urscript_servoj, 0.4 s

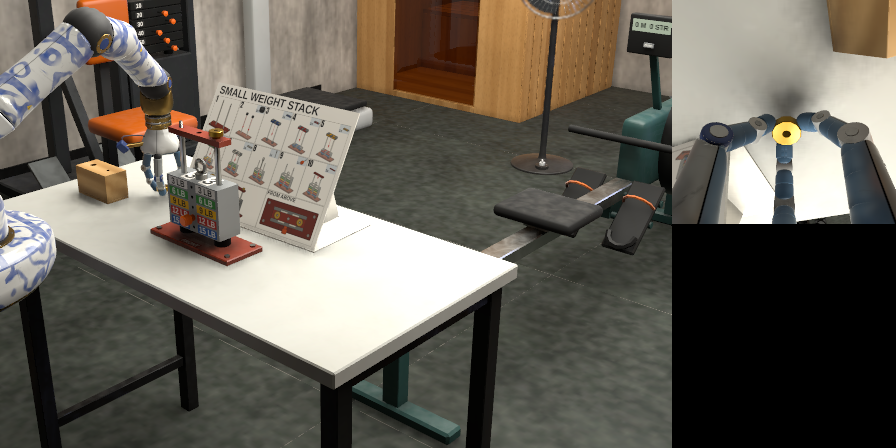R joints 4 54 29 80 -29 54 -10, 599 129 28, 0 0 -100, 74 67 0, 24, tips 0 -18 147, 19 12 147, -16 10 146. Torso joints 513. Base. Camera -611 -1532 773, 68 62 -39, 67 -74 0
servoj([0.0771, 0.9414, 0.5093, 1.3929, -0.5120, 0.9378, -0.1799])
rq_move(213)
set_thumb([0.000, -0.018, 0.147])
set_index([0.019, 0.012, 0.147])
set_middle([-0.016, 0.010, 0.146])
set_torso([0.513])
set_base([0.000, 0.000, 0.0000])

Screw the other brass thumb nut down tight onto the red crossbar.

servoj([0.2679, 0.7618, 0.6736, 1.4966, -0.5212, 1.0738, -0.6991])
rq_move(239)
set_thumb([0.000, -0.002, 0.140])
set_index([-0.001, -0.002, 0.136])
set_middle([0.002, -0.001, 0.136])
set_base([0.000, 0.000, -0.0005])
